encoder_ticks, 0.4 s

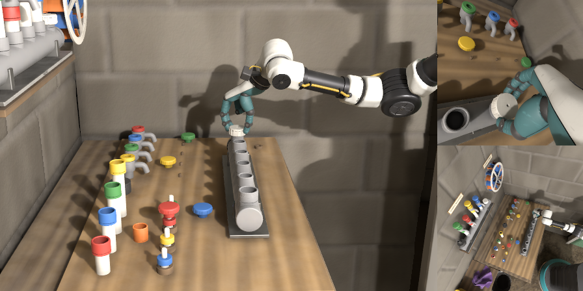R joints 19 43 87 16 -80 47, 485 -568 115, 0 1 -100, 64 -77 0, 36, tips 15 20 124, 24 72 125, 6 71 125, -10 43 56, -22 42 51. Torso joints 357. Base. Camera 829 784 552, -20 -92 -33, -98 21 0
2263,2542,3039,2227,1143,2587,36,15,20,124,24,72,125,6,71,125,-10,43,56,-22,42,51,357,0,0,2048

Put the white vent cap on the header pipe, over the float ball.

2473,2377,2792,1895,925,2947,21,17,39,120,22,63,123,6,63,123,-11,42,56,-21,41,52,357,0,0,2048
